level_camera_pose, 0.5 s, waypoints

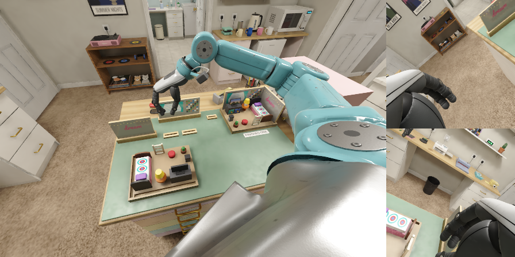R -87 311 371, -6 99 -15, -100 -5 6, 16, tips 15 31 124, 24 63 126, 7 62 125. L -459 337 -18, 0 100 1, 37 1 -93, 60, tips 15 -9 125, 24 -84 125, 7 -84 125. Base. Head -42 47. Camera 533, 0 73 68, 100 0 0
R478578343494599485400495506016t500500500i500500500m500500500 L385584245500600501537501407060t500500500i500500500m500500500 B500500500 E500500

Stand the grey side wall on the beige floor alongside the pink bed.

R458568338497600500402497517016t500499500m500501500 L385584245500600501537501407059t500499500i500501500m500501500
